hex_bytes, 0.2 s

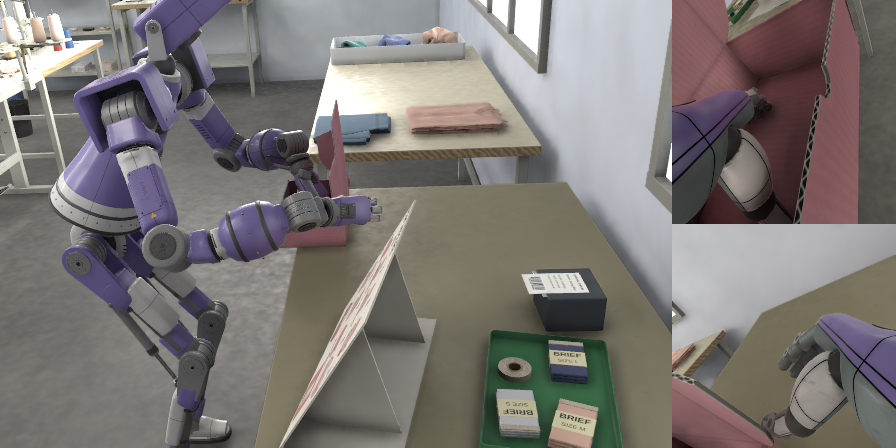R 13 653 1476, 6 43 90, 100 0 -6, 51, tips 14 14 125, 21 80 126, 4 80 125, -12 81 122. L -106 782 1672, 2 100 -1, -52 2 86, 96, tips 15 37 105, 21 -130 106, 4 -131 107, -13 -131 104. Base. Camera 1579, -2 43 90, 100 5 0

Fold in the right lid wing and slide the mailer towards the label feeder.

8206CF81C800800800756800800800800800800800800800800800800800800800800800800000800800800800800800800800800800800800800800800
